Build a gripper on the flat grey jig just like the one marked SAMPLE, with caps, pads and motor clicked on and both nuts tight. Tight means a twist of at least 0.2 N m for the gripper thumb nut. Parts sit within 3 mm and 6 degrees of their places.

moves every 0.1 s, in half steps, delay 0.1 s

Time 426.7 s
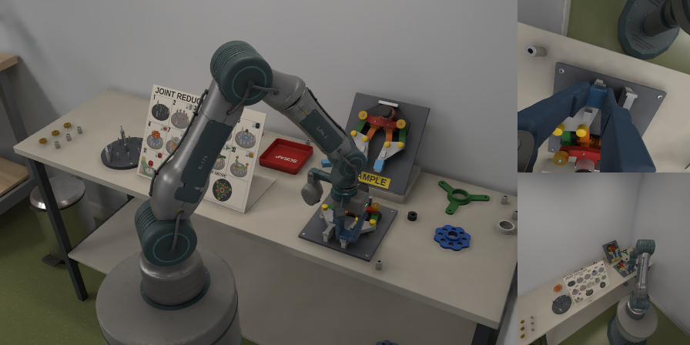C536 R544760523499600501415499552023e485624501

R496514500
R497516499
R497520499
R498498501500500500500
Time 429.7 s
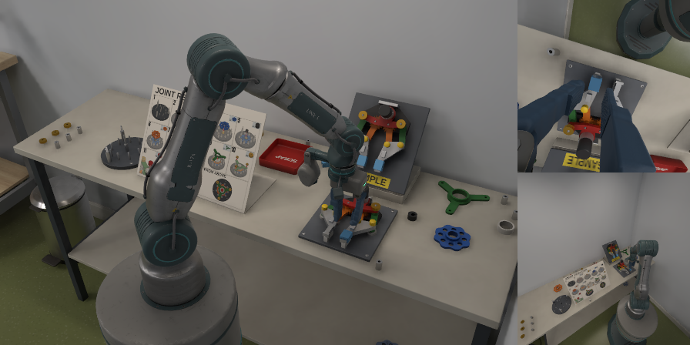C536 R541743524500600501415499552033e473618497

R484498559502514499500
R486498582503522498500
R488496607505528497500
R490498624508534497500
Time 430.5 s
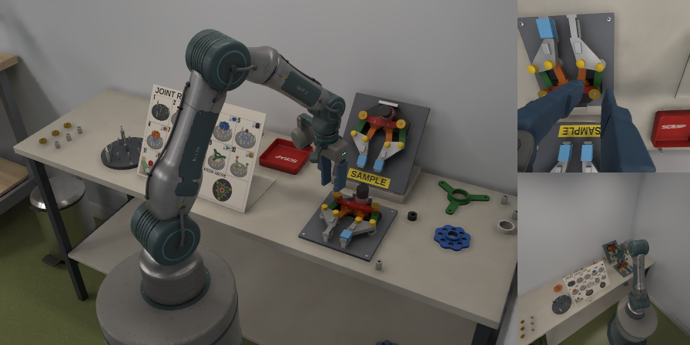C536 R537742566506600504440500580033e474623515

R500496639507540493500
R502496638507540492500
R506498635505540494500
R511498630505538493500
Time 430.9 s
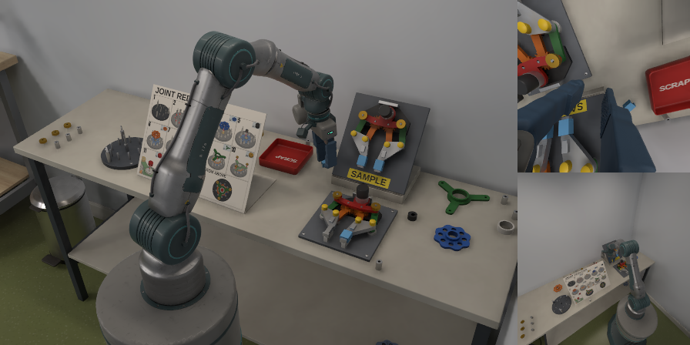C536 R537741591511599504462500593033e475629526

R515506614504534493500
R517516593504530493500
R516536564503522494500
R511552540503514496500
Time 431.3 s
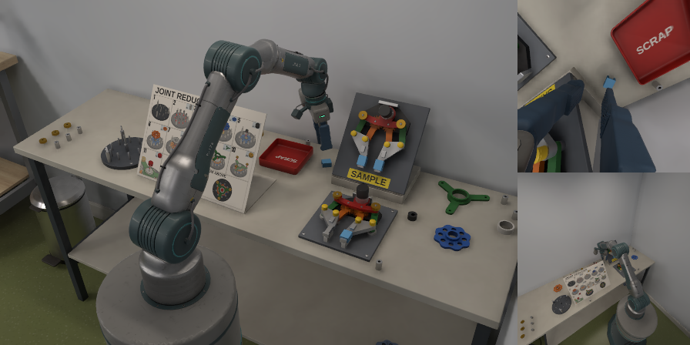C536 R540743614516599502487500599033e479641542

R506552519
R502538506
R500518498
hold
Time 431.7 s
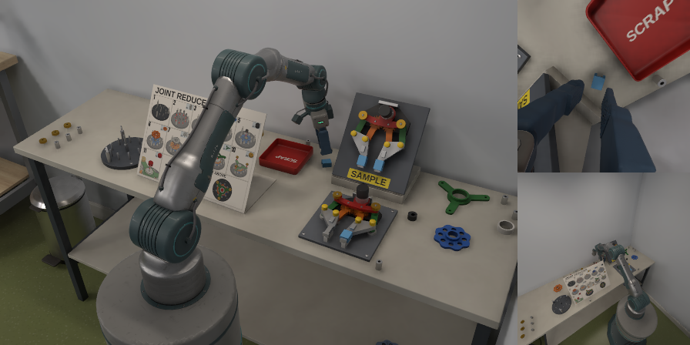C536 R542753620518598501493500600033e481648548

hold
hold
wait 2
R500498496
hold
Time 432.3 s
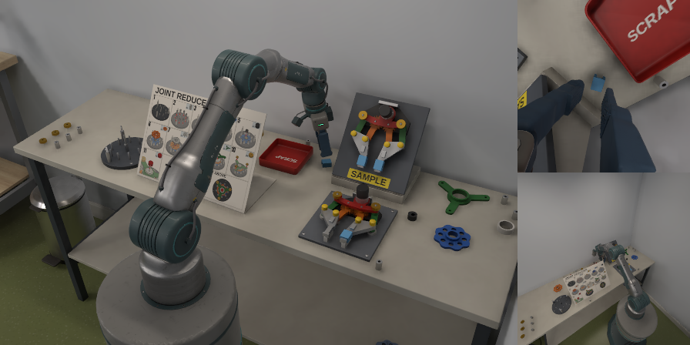C536 R542754620518598502493499600033e481649548

R500496496
hold
hold
R498508498
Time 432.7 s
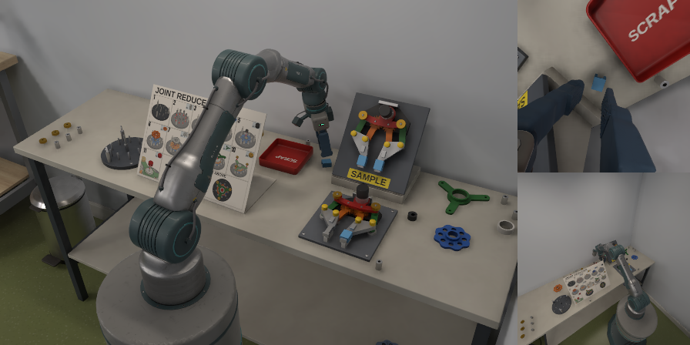C536 R542754620518598502493499600033e481648548

R498520500
R498532500
R500538500
R500538498
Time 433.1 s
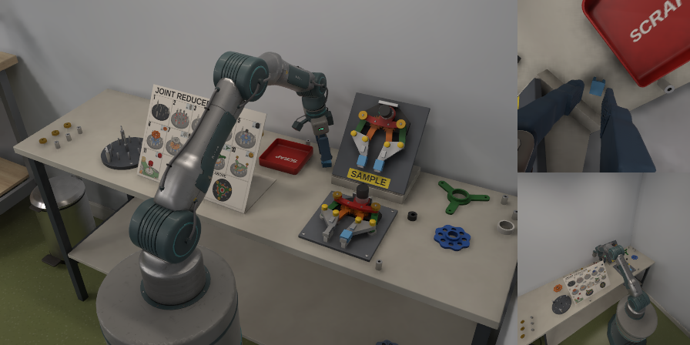C536 R542759620518598502493500600033e482650549

R500534498
R498522496
R498514496
hold
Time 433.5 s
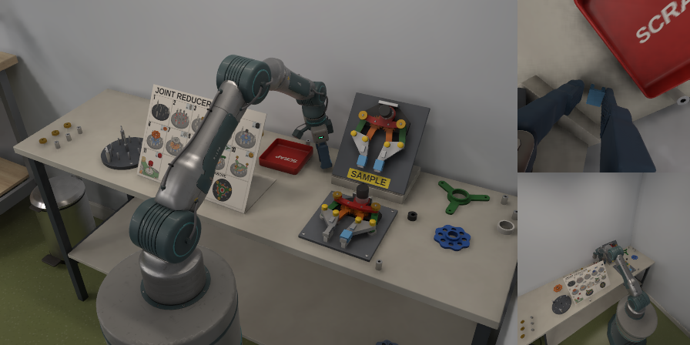C536 R542766620518598502493500600033e483653551

R500500496
hold
R498498498500500500467
R498498498
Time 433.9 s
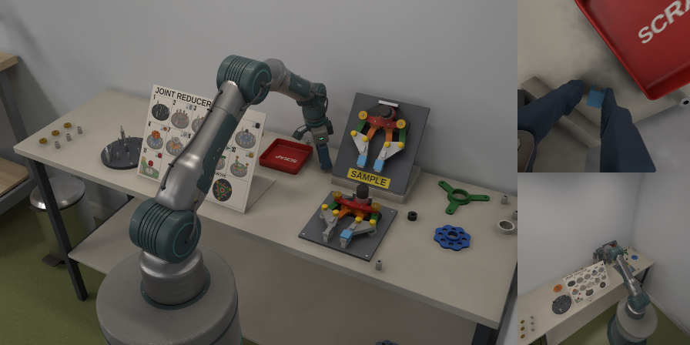C536 R542766620518598502493499600033e484653551

hold
hold
hold
hold
R500480498
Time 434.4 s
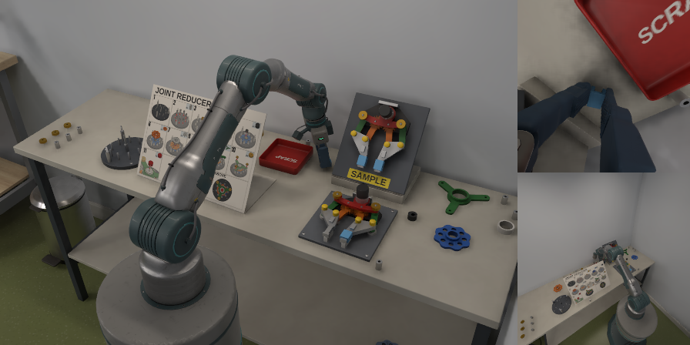C536 R542766620518598502493500600022e484654551

R498458498
R498430494
R495414488500496498500
R492412473500492500500
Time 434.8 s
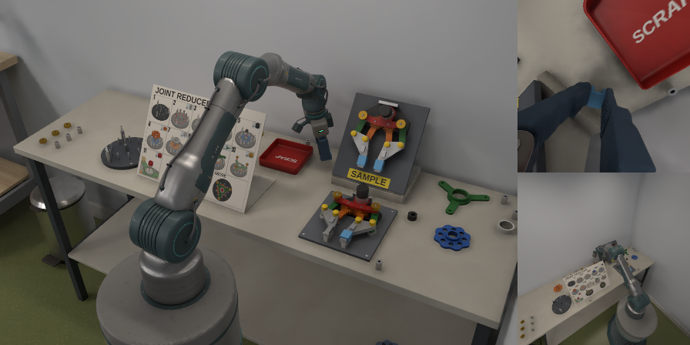C536 R542757619518598502492499600022e482650549

R485420459500486500500
R482446438500480500500
R477472416498474500500
R476492392498468502500
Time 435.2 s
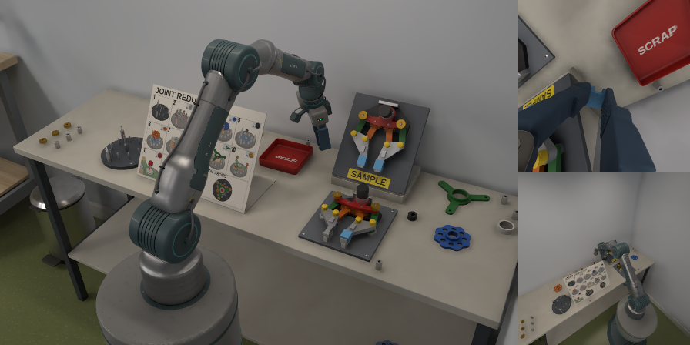C536 R538743607518598505478499598022e476635536

R477496378498462502500
R479498367498460501500
R480498364498458499500
R484498364497460501500
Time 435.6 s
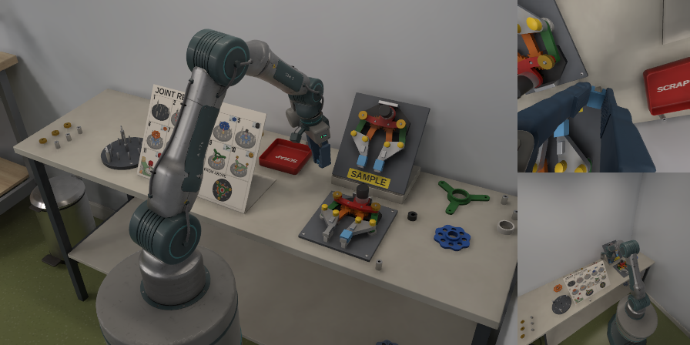C536 R534743581516598510451499587022e470623519

R485498363497460501500
R485500363497460501500
R484500364497460500500
R487498370497462500500
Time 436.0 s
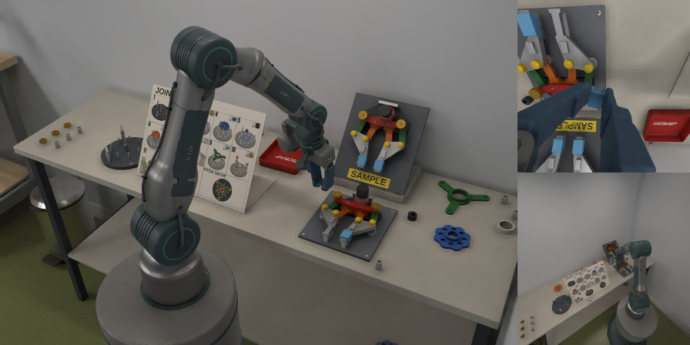C536 R531743553513598514428499570022e465616503

R492498382497466500500
R494498403497472500500
R499500426497478500500
R506502452497488499500
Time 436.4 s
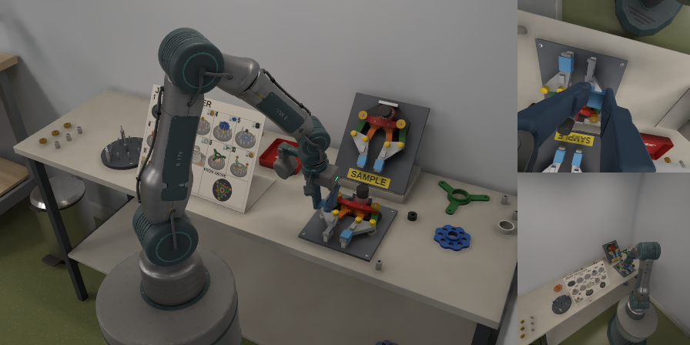C536 R529743534510598517416499555022e461614495

R511510472498494501500
R511530487498498501500
R509548492
R504550495
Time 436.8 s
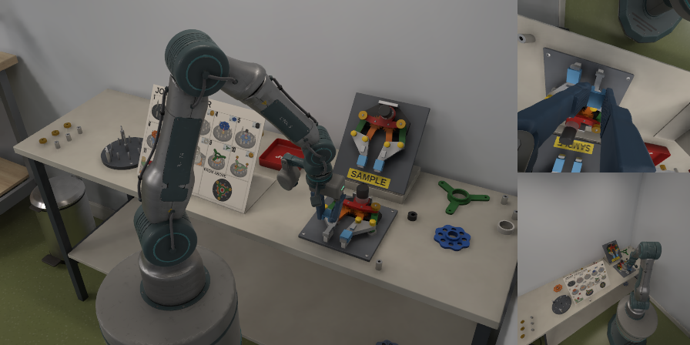C536 R532749529509598516414499551022e467616495

R501536497
R497516499
hold
R498498501
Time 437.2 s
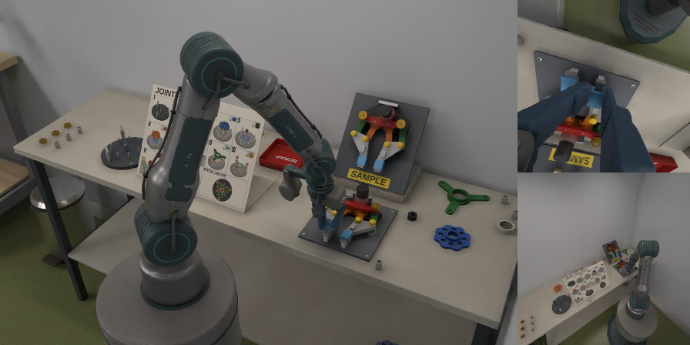C536 R532755529509598516414500551022e471617496

hold
hold
R496500500507500496500
R494502501516500491500
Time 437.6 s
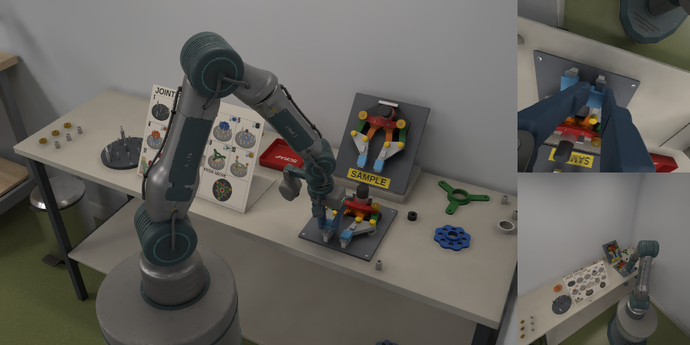C536 R532755529509598516414500551023e471617496

R494502501520500491500
R497502499517502490500
R499504498
R499504498
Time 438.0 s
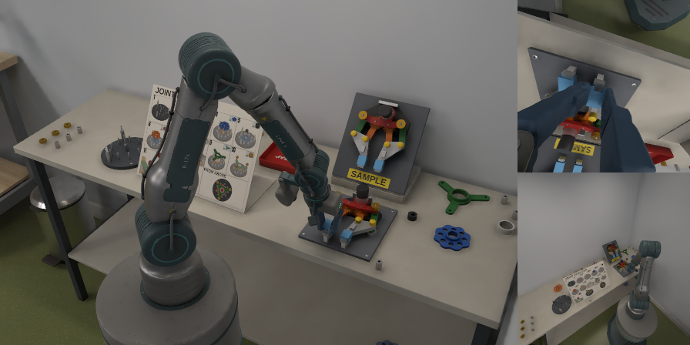C536 R532756529516595528414499552023e470617494

R500502500
hold
hold
hold
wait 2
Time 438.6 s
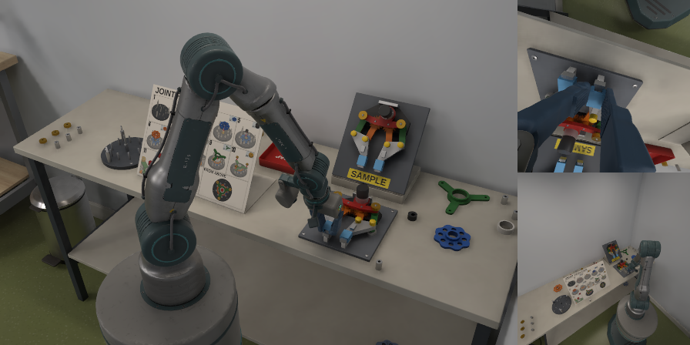C536 R532757529516595528414499552023e471617494

R496498500
hold
R497498502
hold
hold
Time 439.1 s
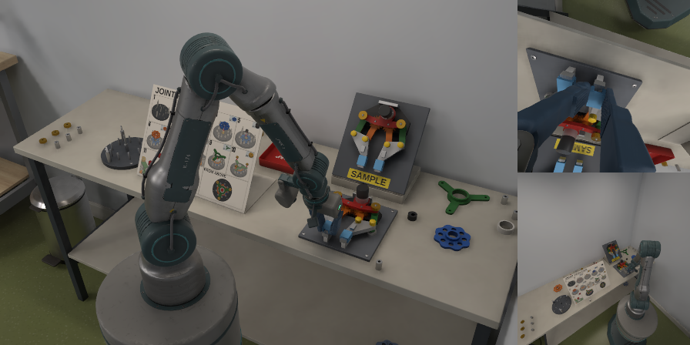C536 R532757529516595528414499552023e471617494

hold
R496498498
hold
R496500498498502501500
R497502499497502502500
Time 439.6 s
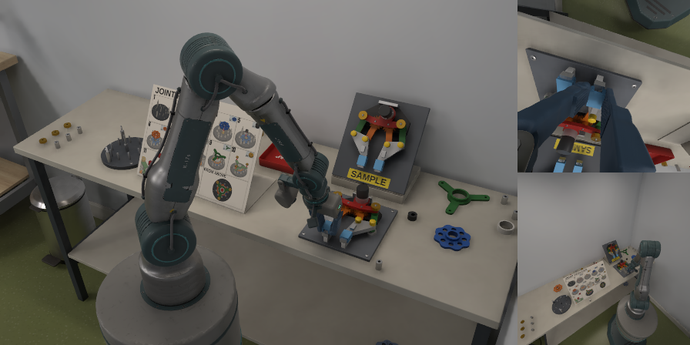C536 R532757529516595528415499552023e471617494

R498502501493500504500
R498500501490498506500
R498500501488500507500
R498500501488500507500
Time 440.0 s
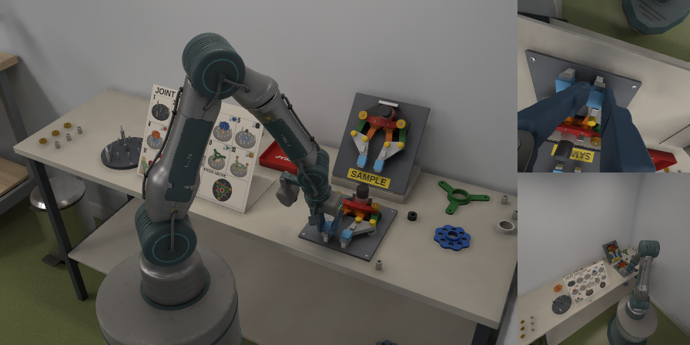C536 R532757529512597522415499552023e472618495

hold
R497498499
hold
hold
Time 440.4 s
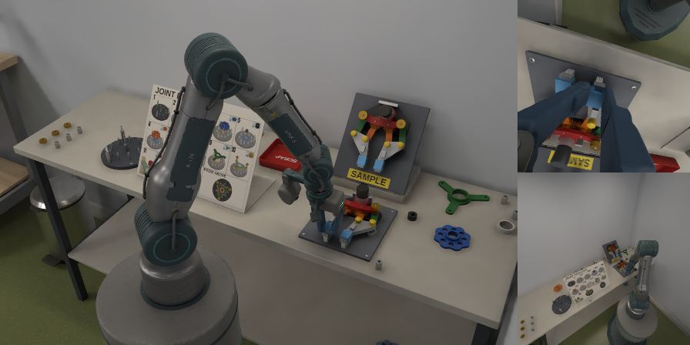C536 R532758529510598518415499552023e473618497

hold
R497502499
R497506499
R497508499
R497506499
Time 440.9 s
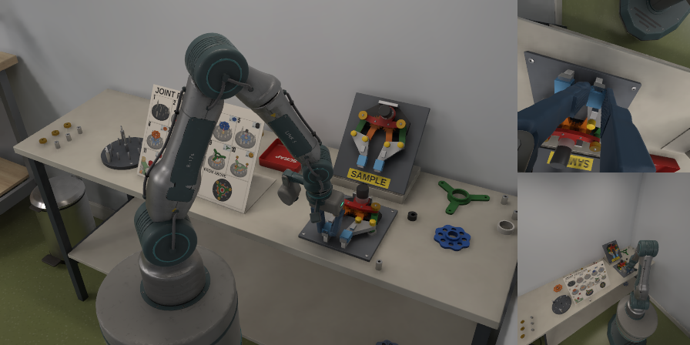C536 R532759529510598518415499552023e473618497

R497506499
R497510499
R497512499
R497516499498502501500
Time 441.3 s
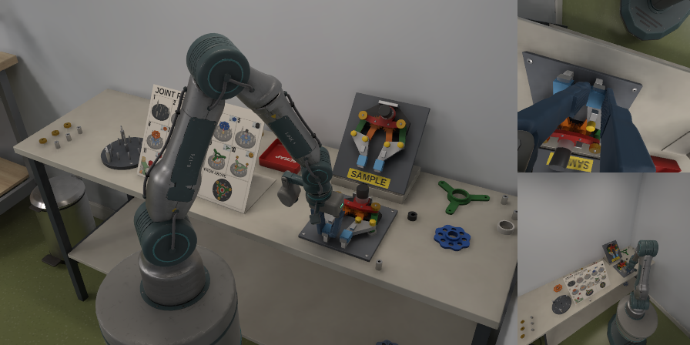C536 R532759529511598519415499552023e474619497

R497518499
R499498498500500500500
R497498499
hold
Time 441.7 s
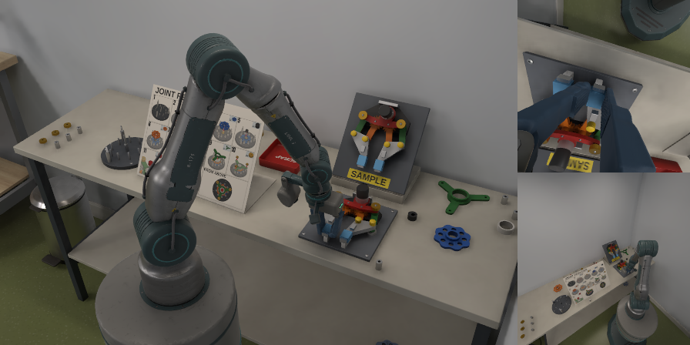C536 R532759529511598518415500552023e474619497

hold
hold
hold
R497496499
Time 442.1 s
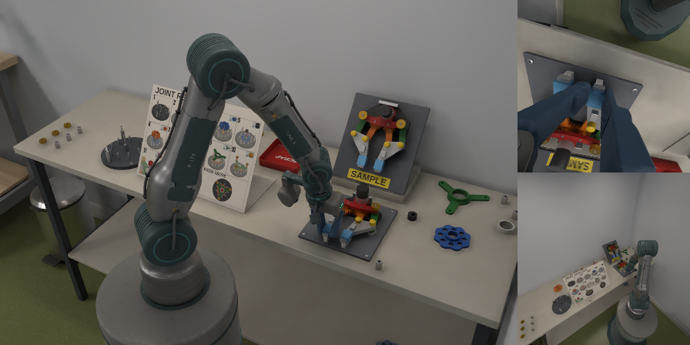C536 R532759529511598518415500552023e474619497

R497494499
hold
R498494501
hold
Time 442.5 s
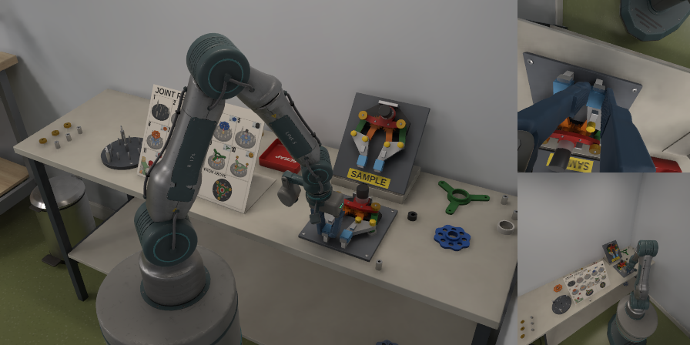C536 R532759529510598518415500552023e474619497

hold
R498498501
R498498501502500499510
R497498499502500499506
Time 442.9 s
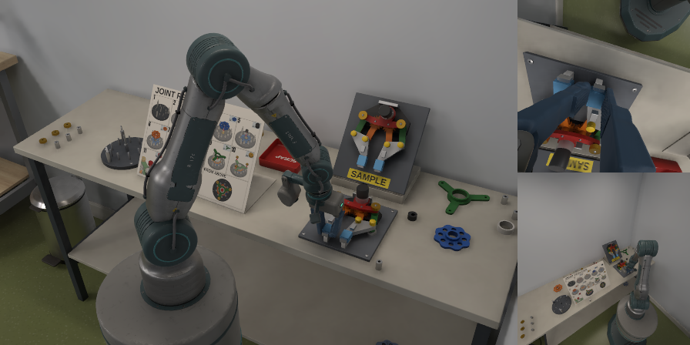C536 R532759529510598517415500552023e474619497

hold
hold
hold
hold
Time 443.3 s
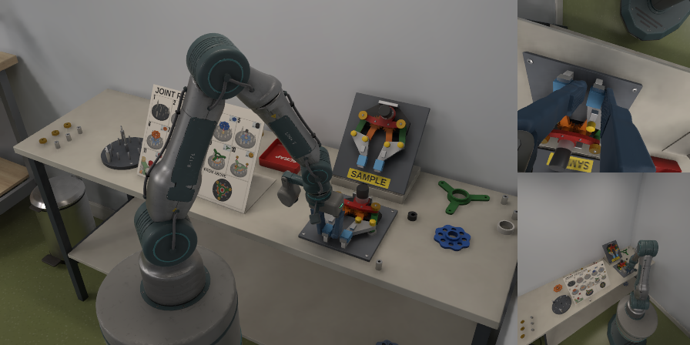C536 R532759529511598518415500552029e474619497

R498482501
R497462502
R496436500
R498420501500500500521
R504416502
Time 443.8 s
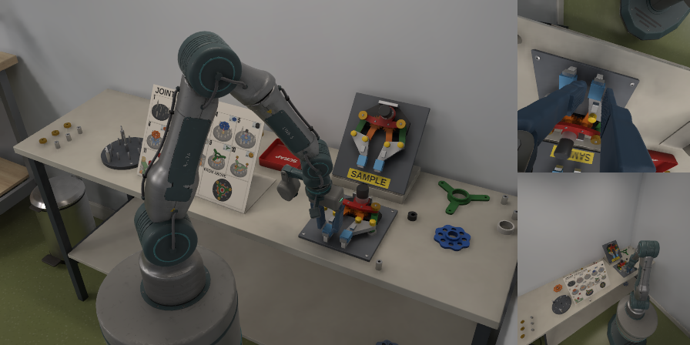C536 R532753529511598518415500552029e468616495

R509424506
R519448512
R525472518
R528490518
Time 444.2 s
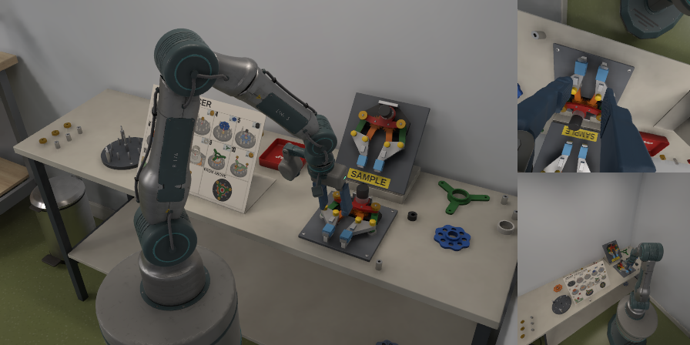C536 R534738531511598518415500552050e460613492

R525496518
R513498511
hold
hold
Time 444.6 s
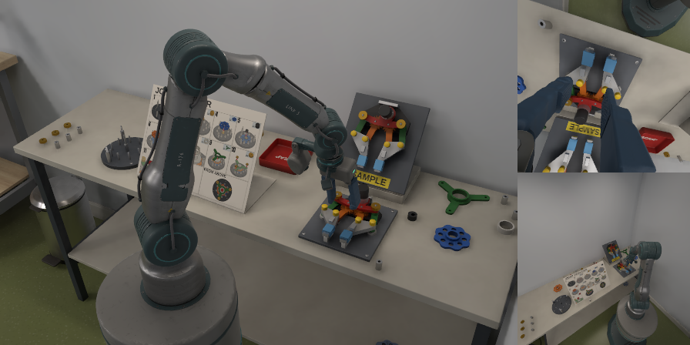C536 R539737534510598518415499552050e463615494

hold
hold
hold
hold
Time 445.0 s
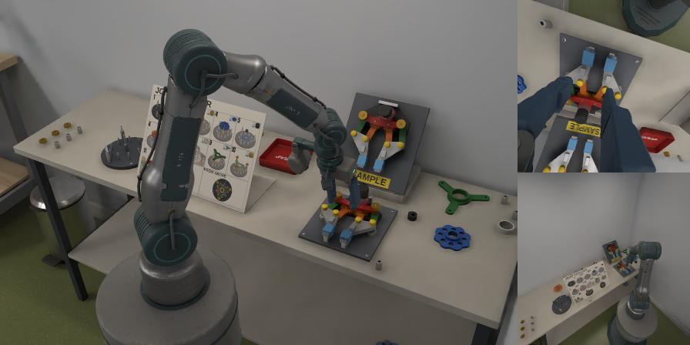C536 R539737534511598518415500552050e463615494

hold
hold
hold
hold
